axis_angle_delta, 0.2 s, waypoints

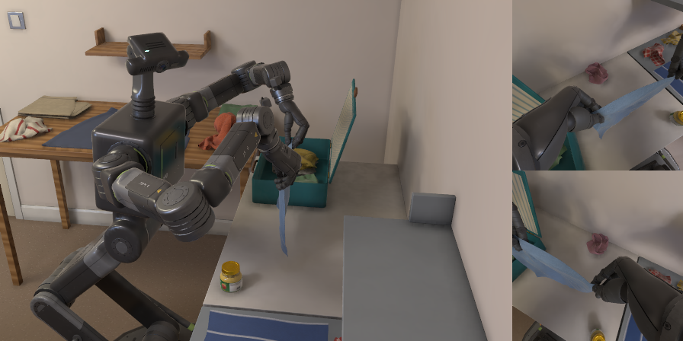R 418 -51 293, -28 34 -90, 96 17 -24, 0, tips 15 51 122, 22 57 127, 4 41 122, -12 47 122, -27 49 109. L 405 162 292, -24 -38 -90, -97 4 24, 0, tips 16 -47 125, 23 -56 127, 4 -46 125, -13 -47 121, -28 -49 110. Base. Camera 644 -1337 951, -20 88 -44, 98 22 0

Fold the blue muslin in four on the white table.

right position: -1.5 0.0 -3.4; rotation: -0.35 -0.02 -0.94 0.1; gripper: 0.0; thumb: 0.6 3.3 -2.2; index: -0.2 -2.8 -1.3; middle: 0.1 -0.5 -0.3; ring: 0.0 0.0 0.0; little: 0.0 0.0 0.0
left position: -1.5 -0.1 -3.3; rotation: -0.98 -0.18 0.01 1.0; gripper: 0.0; thumb: 0.5 -4.2 -2.5; index: -0.4 2.6 -1.3; middle: 0.1 1.0 -0.6; ring: 0.0 0.0 0.0; little: 0.0 0.0 0.0
base: 0.0 0.0 0.0
